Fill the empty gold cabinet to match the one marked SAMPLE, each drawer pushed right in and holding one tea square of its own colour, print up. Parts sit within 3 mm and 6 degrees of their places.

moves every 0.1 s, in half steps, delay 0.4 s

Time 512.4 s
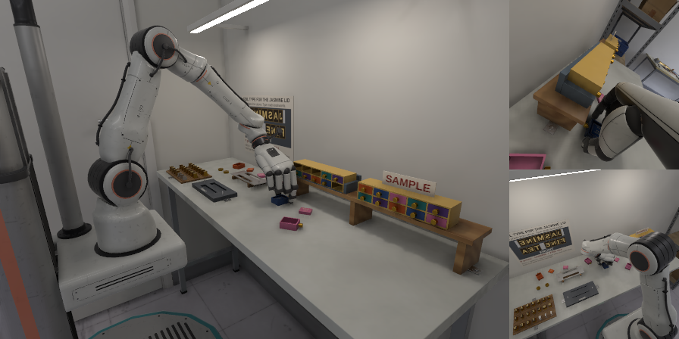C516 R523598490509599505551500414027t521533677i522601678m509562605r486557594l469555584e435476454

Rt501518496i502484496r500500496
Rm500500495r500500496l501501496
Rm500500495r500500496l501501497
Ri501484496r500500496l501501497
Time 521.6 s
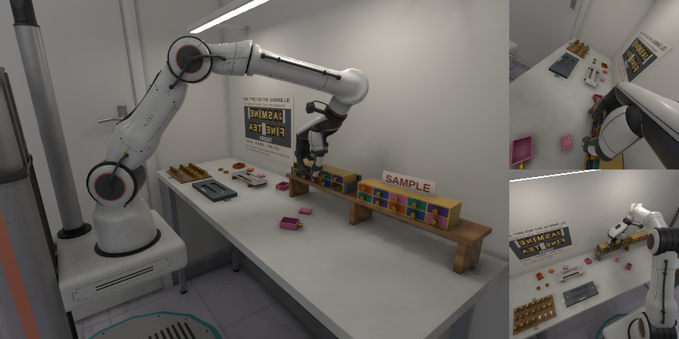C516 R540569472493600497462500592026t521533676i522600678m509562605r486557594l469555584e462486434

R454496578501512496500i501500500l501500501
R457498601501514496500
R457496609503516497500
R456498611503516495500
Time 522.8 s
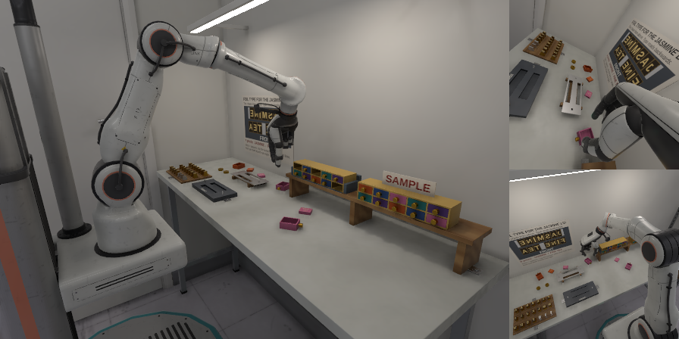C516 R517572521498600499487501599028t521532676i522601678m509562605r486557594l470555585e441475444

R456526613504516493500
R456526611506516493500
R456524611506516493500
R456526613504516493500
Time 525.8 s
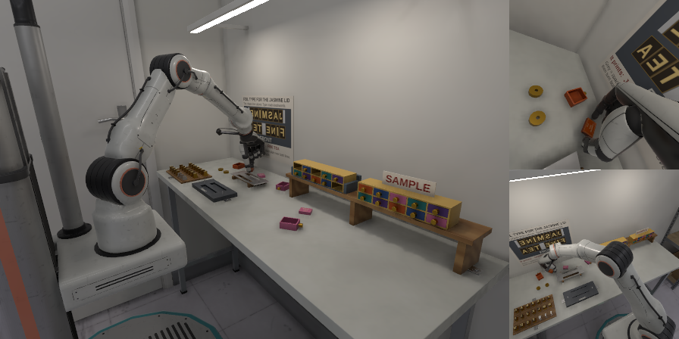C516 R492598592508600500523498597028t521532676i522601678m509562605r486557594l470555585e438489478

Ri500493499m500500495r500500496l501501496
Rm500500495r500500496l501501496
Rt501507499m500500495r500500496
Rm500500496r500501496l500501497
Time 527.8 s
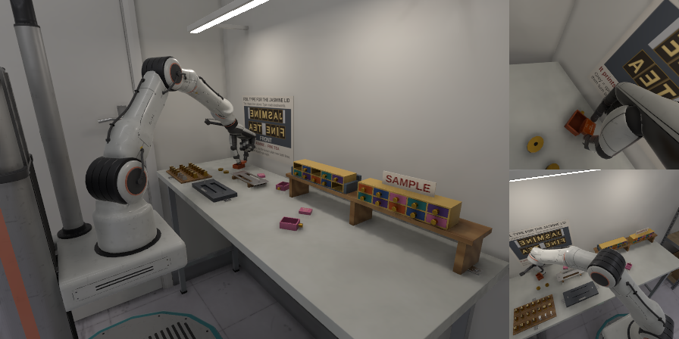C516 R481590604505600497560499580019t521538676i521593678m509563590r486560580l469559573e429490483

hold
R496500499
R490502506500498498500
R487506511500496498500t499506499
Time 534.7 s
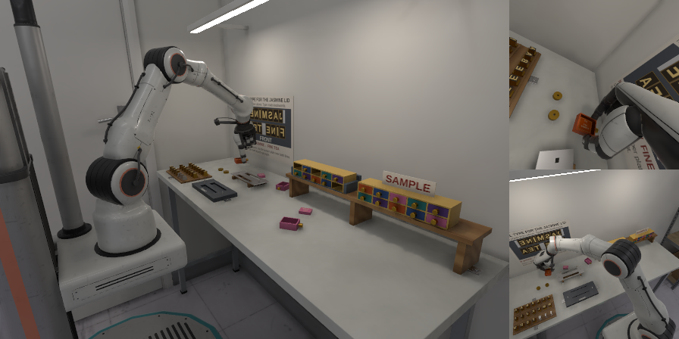C516 R485585587509600501497499600020t522538676i522595678m509564590r486560580l469559572e436485473

R516480440497544497500
R518482440497544497500
R518482437496546499500
R522478431496552499500
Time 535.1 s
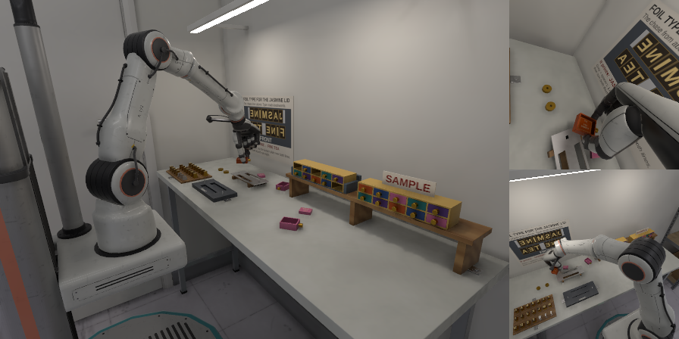C516 R487581573509600498533499594020t522538676i522595678m509564590r486560580l469559572e428476461

R528474420497560497500
R532472411497568497500
R537470400494576499500
R541468390494584499500
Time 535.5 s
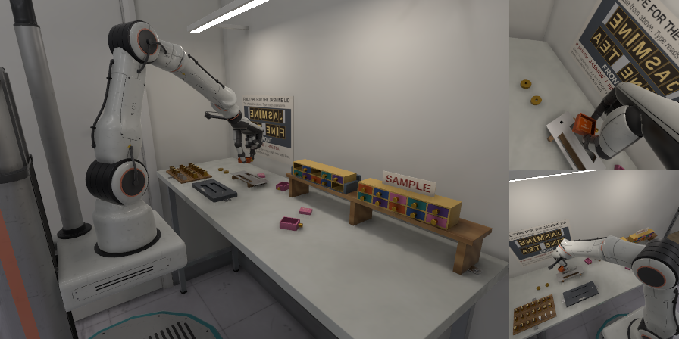C516 R491578559507600495563500577020t522538676i522595678m509564590r486560580l469559572e423472452

R544470387494590499500
R546478387494590499500
R550486388494588499500
R552494389494588501500
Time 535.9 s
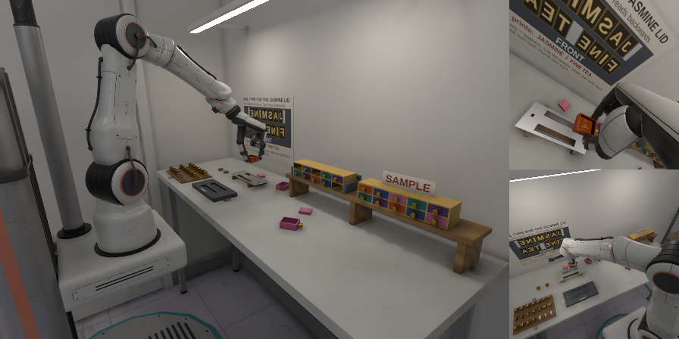C516 R498572539502600492594500534020t522538676i522595678m509564590r486560580l469559572e418470445

R553498391494590501500
R555500392494590501500
R552500399496582501500
R548500406496576501500
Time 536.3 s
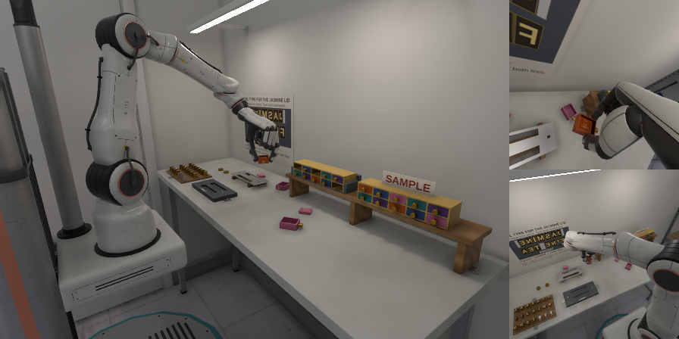C516 R507568514497600493595501468020t522538676i522595678m509564590r486560580l469559572e419470444

R542498434496558501500
R536500467496534501500
R523500489496516501500
hold
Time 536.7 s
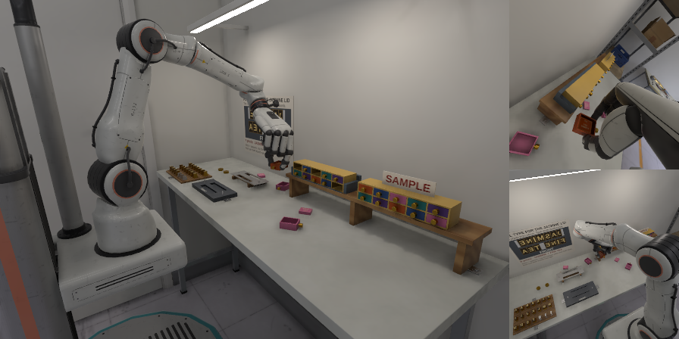C516 R518568492492600496556501417020t522538676i522595678m509564590r486560580l469559572e429472449

hold
hold
R504498501498498500500
R507498504
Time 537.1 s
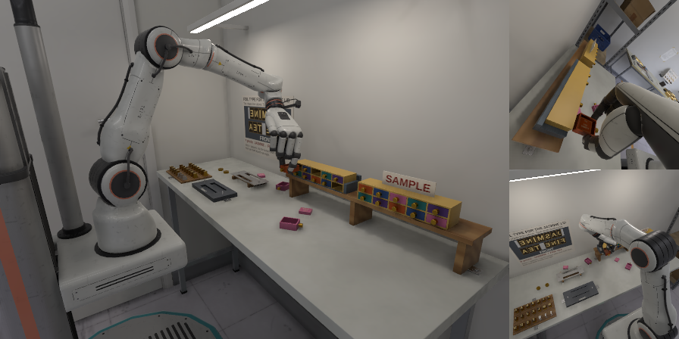C516 R525568485490599497535501406020t522538676i522595678m509564590r486560580l469559572e437476452

R511498507
R515498507
R518498510
R520498511
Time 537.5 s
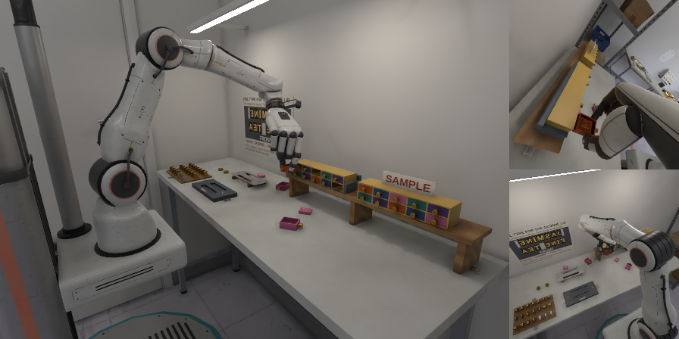C516 R525568485490599495536499407020t522538676i522595678m509564590r486560580l469559572e438477453

R516498510
R511500507
R506498501
R502498498502500498500
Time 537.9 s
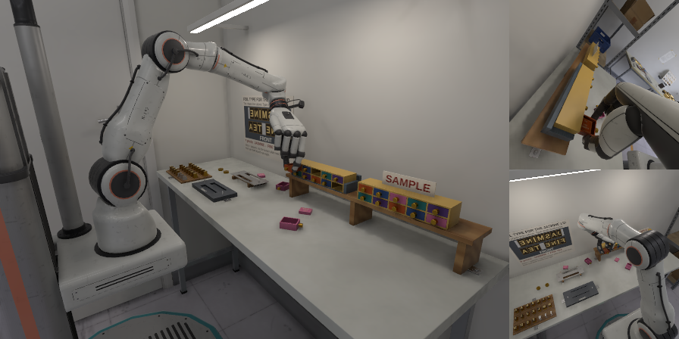C516 R529568488490599495536499407020t522538676i522595678m509564590r486560580l469559572e441478455

hold
hold
hold
hold
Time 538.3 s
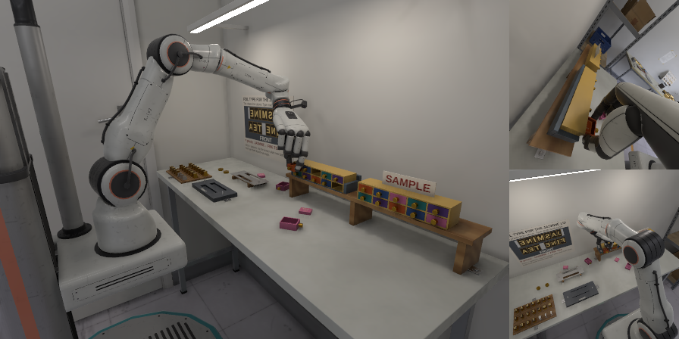C516 R531568489490599495536499407020t522538676i522595678m509564590r486560580l469559572e443480457

hold
R498500500
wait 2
R498498498
Rt499516496m500500499r499501499
Rt500508498i501491498r500501500
R500498500t501500500i500499500m500500501r500499500
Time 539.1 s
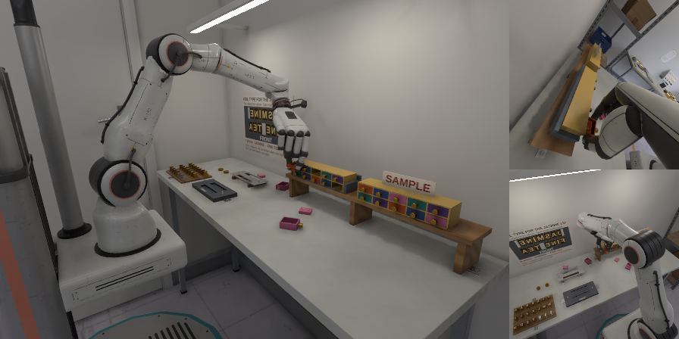C516 R531568489490599496536500407020t522538676i522595678m509564590r486560580l469559572e443480457

Rt501499500i500501500m500500501r500499500
R498498498t500499500i500502500
Rt499498500i500502500
R497498497t500498500i500502500
R493498494t500498500i500502500
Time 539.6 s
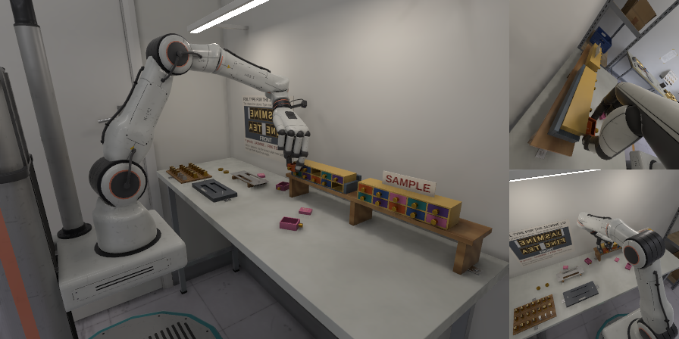C516 R531568489490599496536500407022t522536676i521596678m509564589r486560580l469559572e443480457

R486498491m500499504r500499502l501498503
R477498485t500499500m500498509r500498509l500499505
R471498481t500499500i500501500m500498511l501496506
R473498484m500500509r500499505l501498507
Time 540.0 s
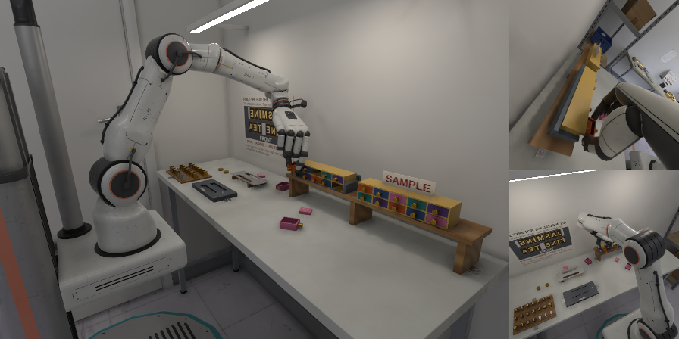C516 R531568489490599496536500407026t522534676i521599678m509564590r486559580l469559572e443480456

R483498494501500496500m500500506r500500503l500500504
R484502509505500487500r500500503l500501504
R476504523510500476500m499500503l501500503
R471504528511500472500r500500503l501500502
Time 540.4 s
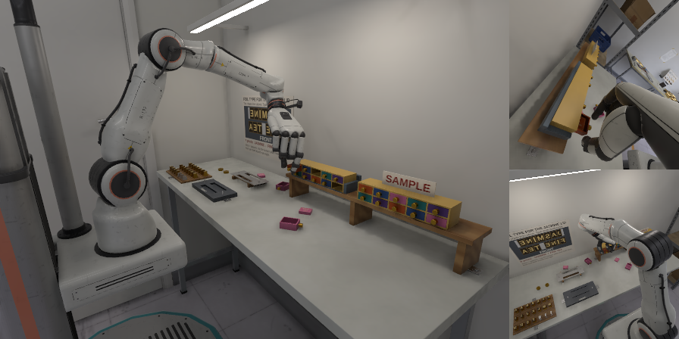C516 R526568486491599496536500407026t522533676i521601678m509561600r486557588l469556578e439477454

R476502523510500476500r500500503l501500502
R488502516507500485500l500500501
R500500508503500495500
R511496507
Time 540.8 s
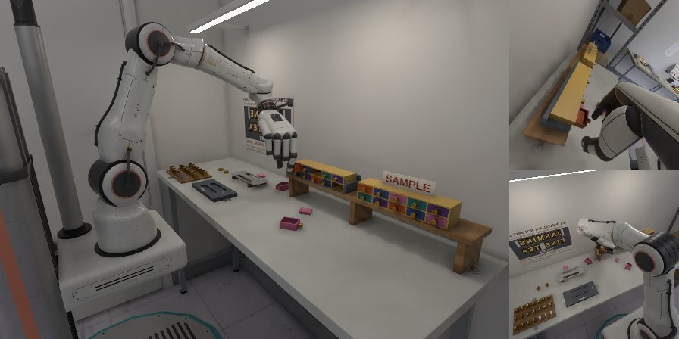C516 R522569490504600501536500407027t522533676i521601678m509561604r486557591l470556583e433474450

R520494511
R524496514
R522498513
R518498510
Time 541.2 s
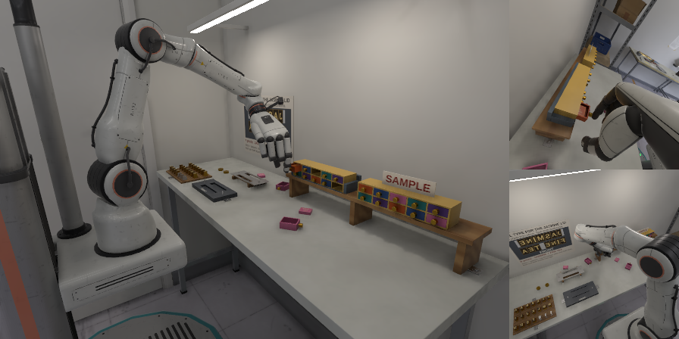C516 R521570493513599505536500407027t522533676i521601678m508562605r486557594l469556584e428472448

R515498507
R507498504
hold
R502498498
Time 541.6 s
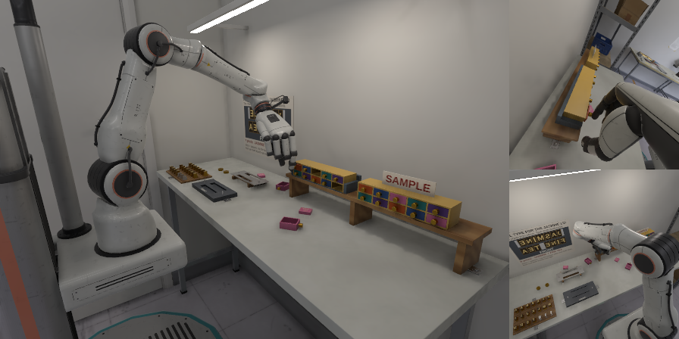C516 R526569496513599505536500407027t522533676i521601678m508562605r486557594l469556584e432474452

Ri500498499
Ri501497499
R495498497500498500500i501498500
R483496492500496500500t500504499i501494499m500500499r500500499l501500499
R476492505500482502500t500510498i501488498m500500496r500500496l501500496
R473484529497460503500t501516497i502483497m500500495
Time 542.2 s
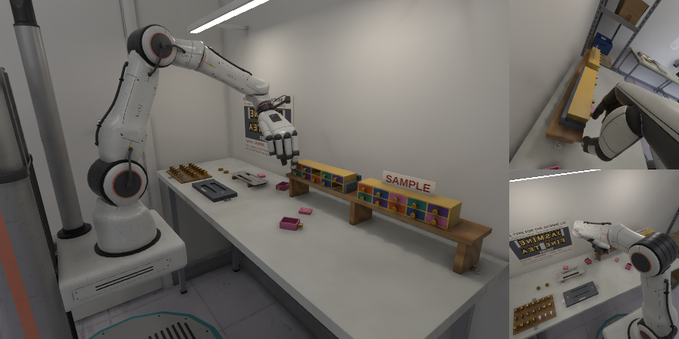C516 R528569497513599505535500406027t522533676i521602678m508562605r486557594l469556584e433475453

R477494556494438507500t501514497i501486497m500500495r500500496l501501496
R482518578492420508500t500493502i499506502m500500504r500500504l500500503
R488550590492414508500t499488503i498512503m500500503r500500503l500500503
R488580590492418506500m500500503l500499503
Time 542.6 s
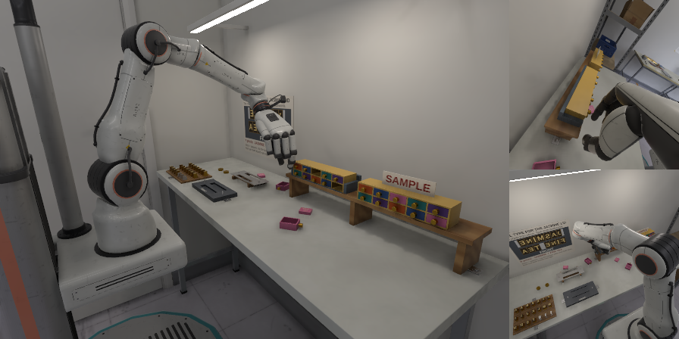C516 R524568498511599506545500411017t522539675i522594677m509562602r486557591l470556582e431474451

R489588575495432503500m500500502r500500501l500499502
R490572553498452502500m500500502
R494542527502472500500l500500501
R498516510504488499500
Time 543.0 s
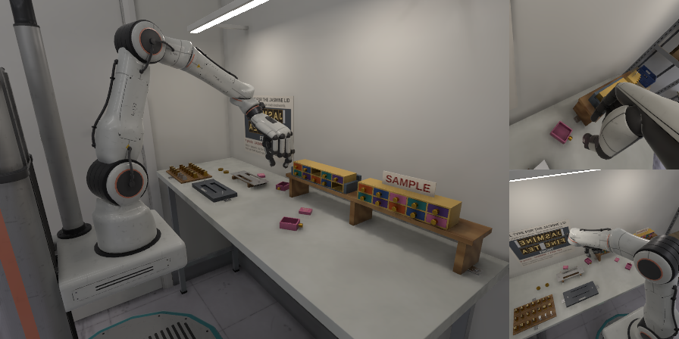C516 R520575516502600502587499451020t522537676i522595678m509562604r486557593l470556583e427473450

hold
hold
hold
hold
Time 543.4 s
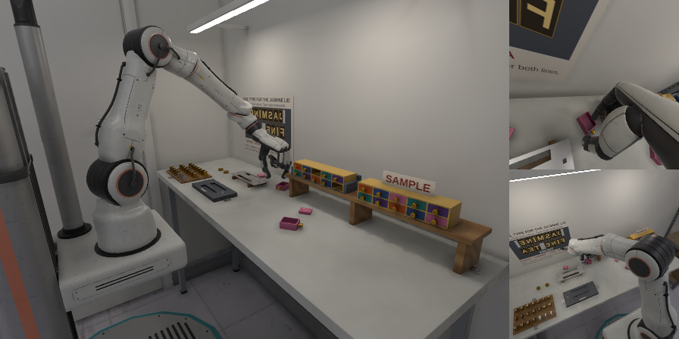C516 R518588526499600498598500480023t521535677i522597678m509561605r486557593l470555585e430475456

hold
R501498496
hold
hold
hold
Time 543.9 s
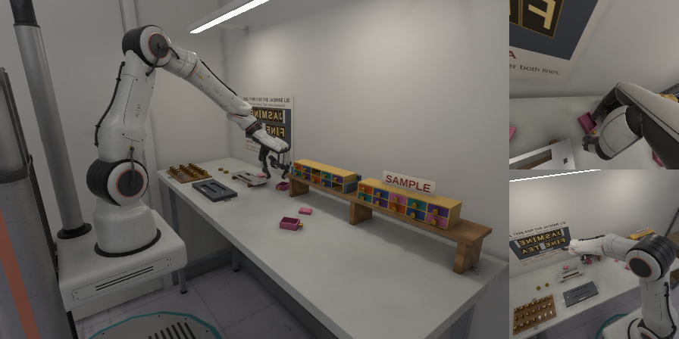C516 R518589526500600500598500481023t521535677i522597678m509561605r486557593l470555585e429475455

R498508498
R497516497
R495524497
R497524497
R498522498
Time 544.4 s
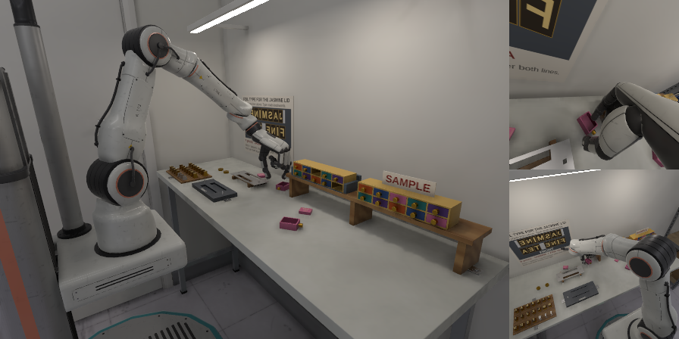C516 R519589526500600500598500481023t521535677i522597678m509561605r486557593l470555585e429475455

R498516498
R493508494
R486502489
R479498485
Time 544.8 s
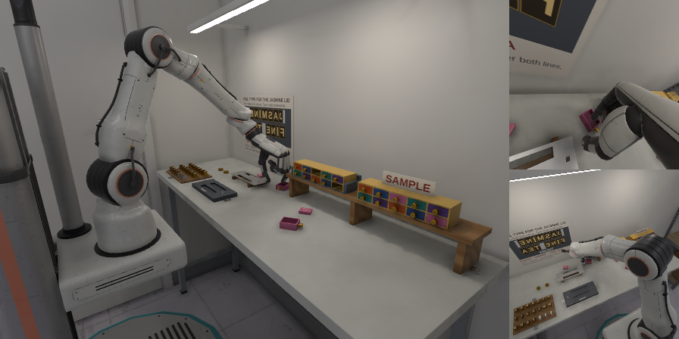C516 R518593525500600500598500481023t521535677i522597678m509561605r486557593l470555585e431475457

R475498482
R475498482
R473498484
R473498484
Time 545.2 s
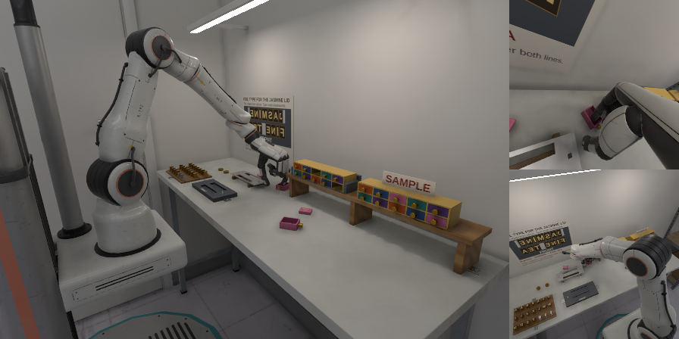C516 R517597525500600500598500481023t521535677i522597678m509561605r486557593l470555585e430475457

R473498482
R473498482
R473500482
R475500482
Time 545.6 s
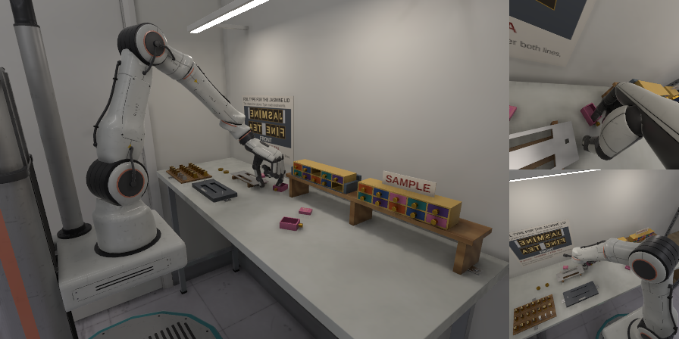C516 R511596521500600500598500481023t521535677i522598678m509561605r486557593l470555585e427473453

R475500482
R473498484
R475498484
R479498485
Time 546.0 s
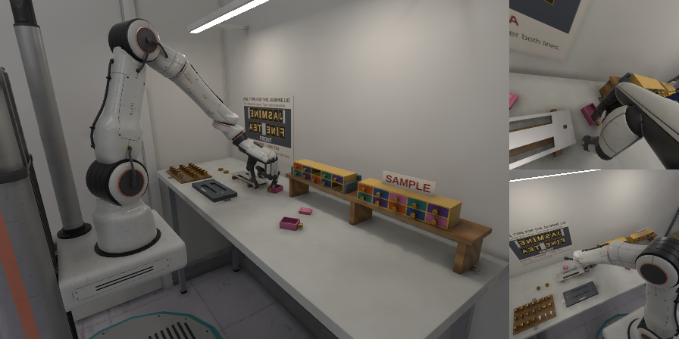C516 R505596517500600500598500481023t521535677i522598678m509561605r486557593l470555585e423472449

R483498486
R488496491
R495492497
R500480498
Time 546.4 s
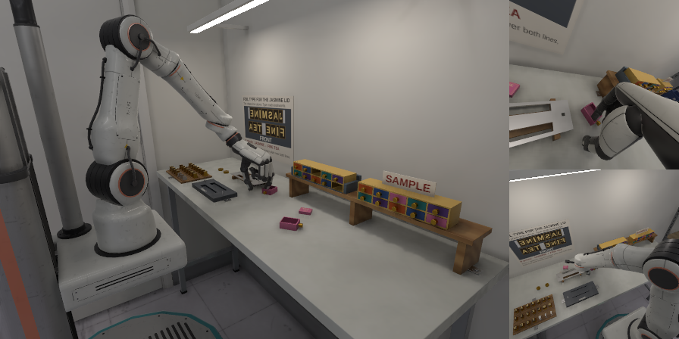C516 R500596514500600500598500481023t521535677i522598678m509561605r486557593l470555585e420470446

R502466500
R502466500
R502476500
R502488498
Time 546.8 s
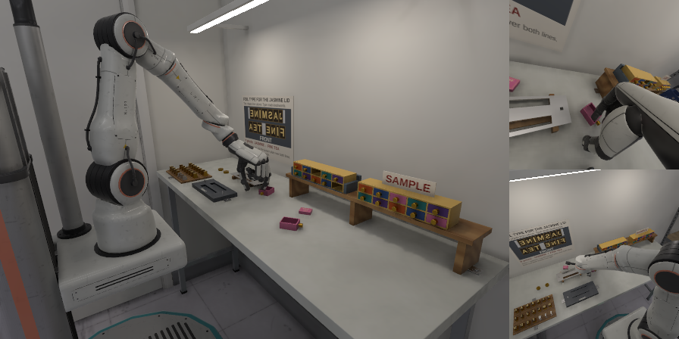C516 R497596512500600500598500481023t521535677i522598678m509561605r486557593l470555585e418470443

hold
R500498498
hold
R500498502500498500500t500497500i500503500
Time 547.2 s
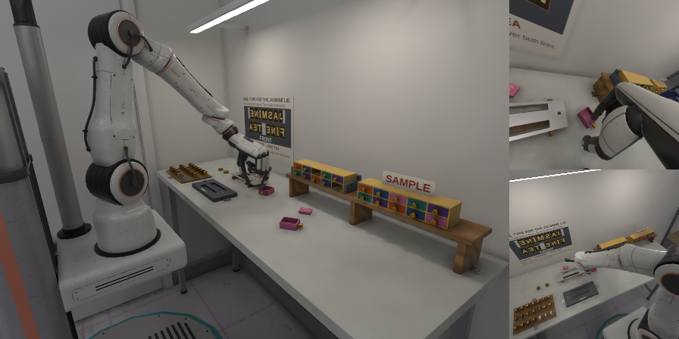C516 R497590513500600500598500481023t521535677i522598678m509561605r486557593l470555585e417469441

R502498511500488500500
R503498521500474500500t500497500
R505500542500454500500
R507500559500436498500i499501500
R508498563500430498500
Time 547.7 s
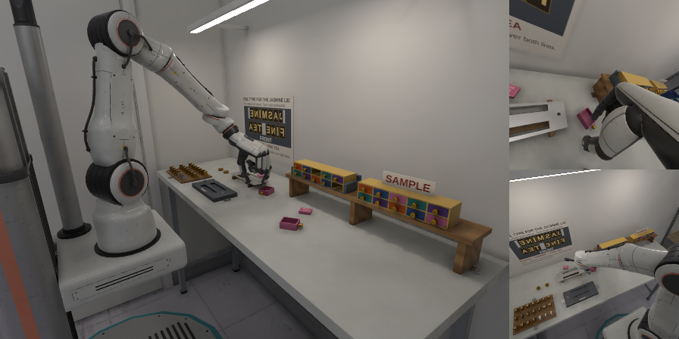C516 R498589513500600500599500483025t521534677i522599678m509562605r486557593l470555585e417469440

R507498559502434500500
R505498548504446501500
R506498538504456499500
R505496534504462499500
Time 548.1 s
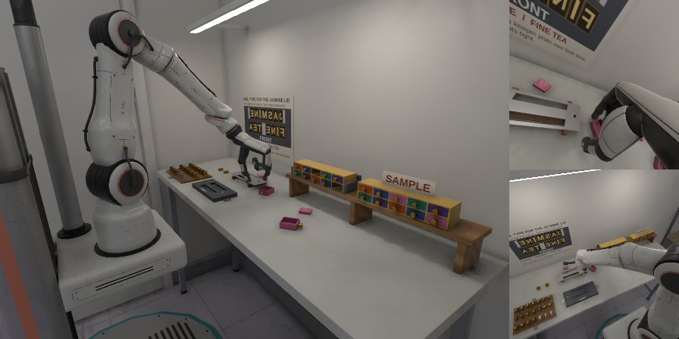C516 R499589522500600499599500515027t521532676i522600678m509562605r486557593l470555585e417469441

R504498530504468501500
R504500526504470501500
R505500524504472499500
R503500523502474500500
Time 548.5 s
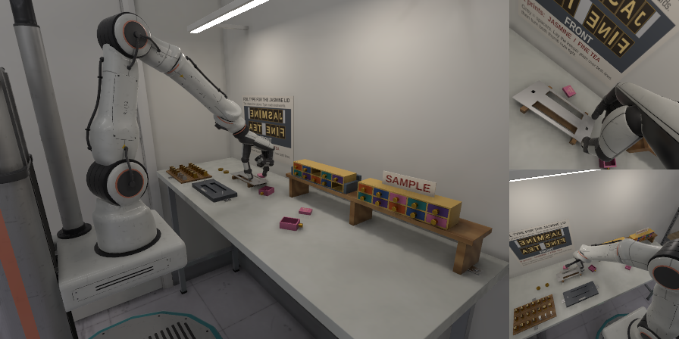C516 R500589534501600499581500558028t521532676i521601678m509562605r486557593l470555585e421470443

R503498523502474500500
R503500525502472500500
R502500527504470501500
R502500529504468501500
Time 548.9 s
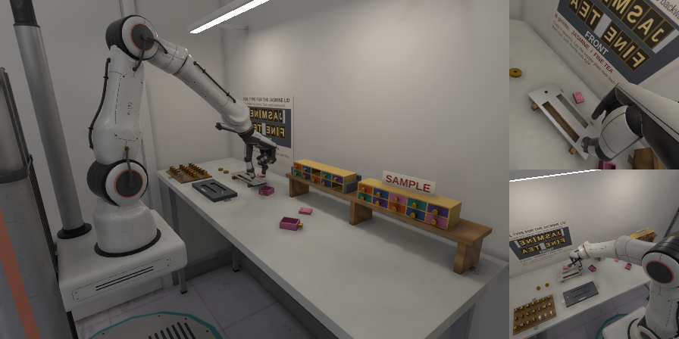C516 R501590540501600499567500575028t521532676i521601678m509562605r486557593l470555585e424471446

R503500531502464500500
R503500540502458502500
R506500546503450503500
R507502553504442501500
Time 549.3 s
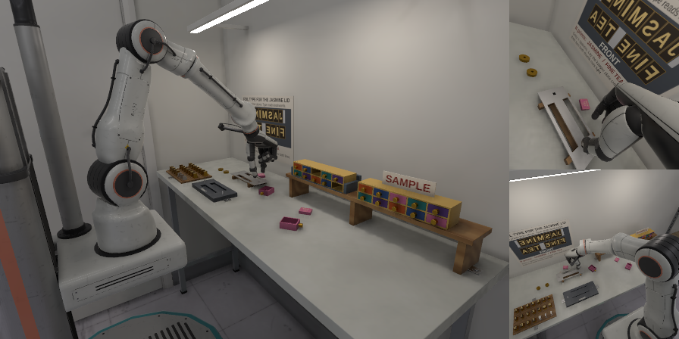C516 R502590546501600500548500587028t521532676i521601678m509562605r486557593l470555585e428473449

R508502555504440501500
R506502546503450503500
R504500530503468503500
R499498512502484502500
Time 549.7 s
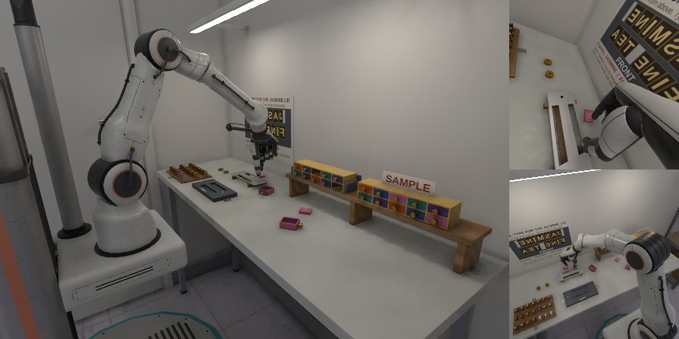C516 R503591556501600500515500599028t521532676i521601678m509562605r486557593l470555585e436477456

hold
hold
hold
R501516504502500500500
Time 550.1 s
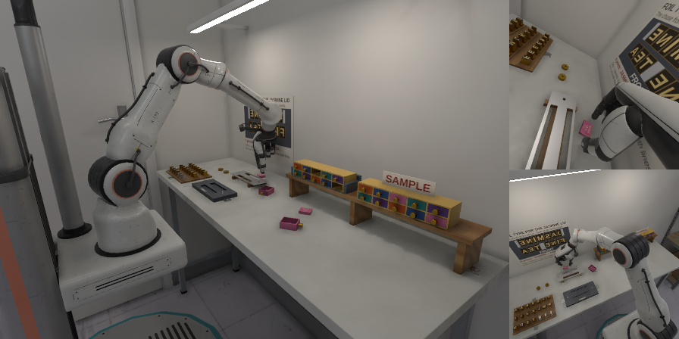C516 R504591564501600501484499599028t521532676i521601678m509562605r486557593l470555585e447485465

R504532509
R503536507502502500500
R500524502
R498512498502500500500
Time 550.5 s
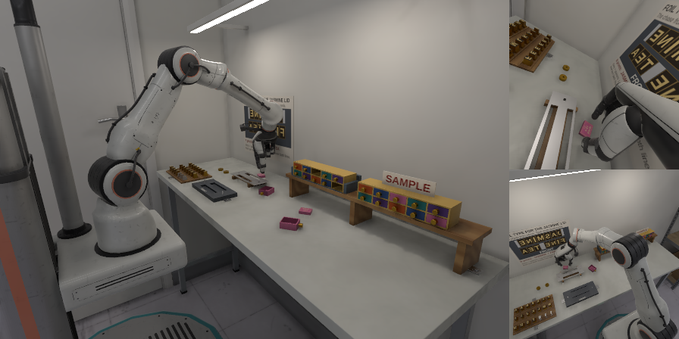C516 R504591565500600501482499598028t521532676i521601678m509562605r486557593l470555585e447486466

hold
Rt500505500i500494500
Rt500510500
Rt500510500i500494500
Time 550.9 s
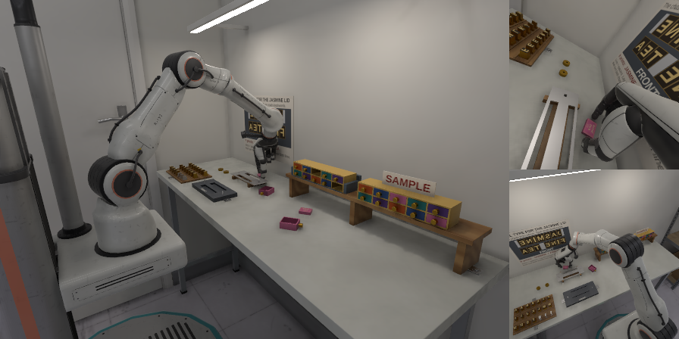C516 R505598567500600502483498599028t521532676i521601678m509562605r486557593l470555585e450489468

Rt500505500i500494500
Rt500499500i500498500
Rt500503499i500494499m500500499r500500499l501500499
Rt501506499i501493498m500499495r500500496l501501496
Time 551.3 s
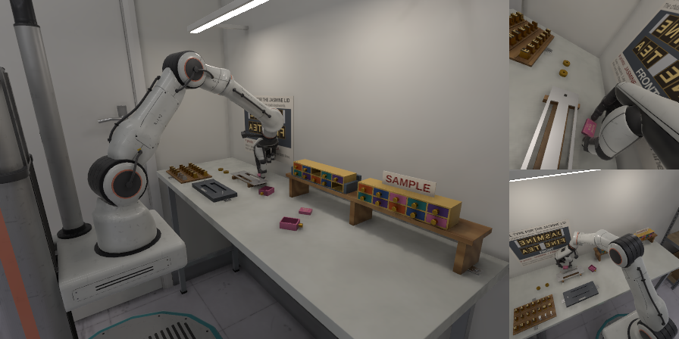C516 R505598566499600502483498598021t521536677i522596678m509561605r486557593l470555585e450489468

hold
Rt501508498i501493498m500500495r500500496l501501496
Rm500500495r500500496l501501496
Rr500500496
Rt500508499m500500496r500501496l500501497
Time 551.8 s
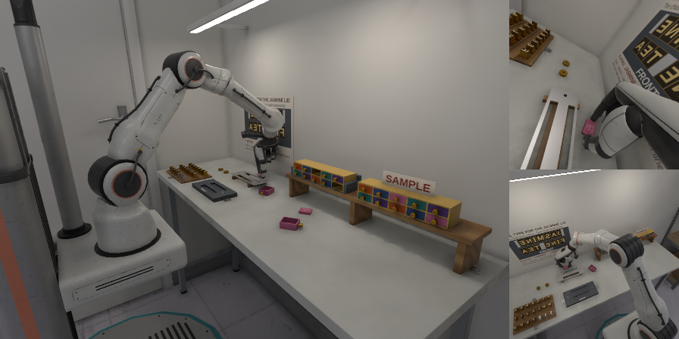C516 R505598567499600502483498598018t521538677i522593678m509561602r486557591l470556582e450489468

Rm500500496r499501496l500500497
R498494498
R499482496m500501497r499501497l500501497
R501470476502510500500
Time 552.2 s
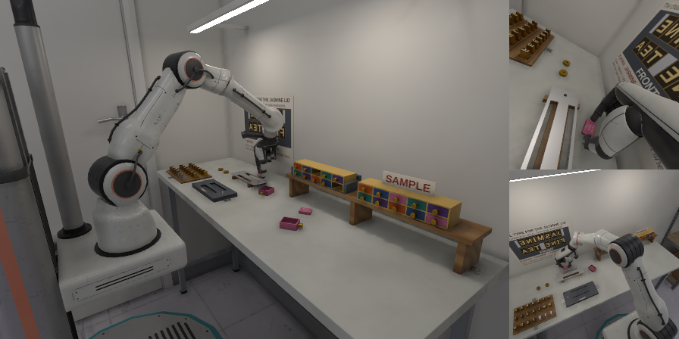C516 R505598567499600502483498598018t521538676i522593678m509561597r486557586l470557578e450489468

R506466446500522500500t501508498m500502498r500502498
R509470414500534500500
R513480390500544500500
R514488374500550502500m500501499r499502499
